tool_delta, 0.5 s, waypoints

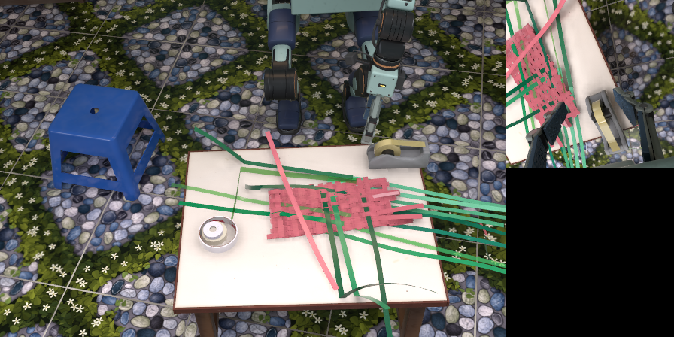R 207 1187 1175, -17 98 -11, 17 14 98, 89. Camera 1312, -5 75 66, 100 7 0

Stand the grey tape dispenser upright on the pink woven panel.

R443502496485482480500
